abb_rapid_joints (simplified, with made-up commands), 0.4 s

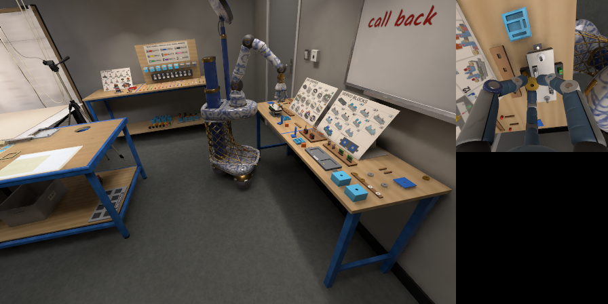R joints 1 13 1 122 0 44 -161, 427 0 852, 1 0 -100, -95 32 -1, 19, tips 0 -17 146, 15 8 146, -16 9 146. Torso joints 430. Base. Camera 429 -1674 1392, -25 81 -53, 97 24 -9
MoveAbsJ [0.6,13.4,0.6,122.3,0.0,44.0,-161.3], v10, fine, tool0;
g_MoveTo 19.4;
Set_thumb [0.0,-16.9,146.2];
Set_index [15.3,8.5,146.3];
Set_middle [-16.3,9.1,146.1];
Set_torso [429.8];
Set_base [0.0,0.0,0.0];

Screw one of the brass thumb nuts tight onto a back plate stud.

MoveAbsJ [16.7,13.7,14.1,123.2,-5.2,43.9,-172.0], v200, fine, tool0;
g_MoveTo 4.2;
Set_thumb [0.0,-11.4,143.7];
Set_index [7.8,4.7,143.0];
Set_middle [-8.4,6.1,142.1];
